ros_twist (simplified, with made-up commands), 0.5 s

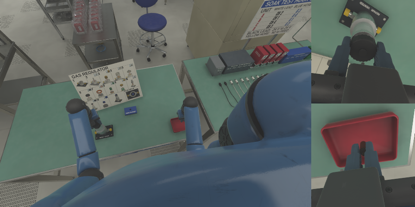R 342 -329 71, 0 0 -100, -17 -99 0, 11. L 488 194 159, 0 0 -100, -16 99 0, 42. Base. Camera 91 -25 916, 45 -19 -87, -39 -92 0

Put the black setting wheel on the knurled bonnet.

right_twist: {linear: {x: 0.000, y: 0.000, z: 0.000}, angular: {x: 0.00, y: 0.00, z: 0.00}}
right_gripper: {position: 0.000}
left_twist: {linear: {x: 0.000, y: -0.002, z: -0.001}, angular: {x: 0.00, y: 0.00, z: 0.24}}
left_gripper: {position: 0.054}
cmd_vel: {linear: {x: 0.000, y: 0.000}, angular: {z: 0.000}}
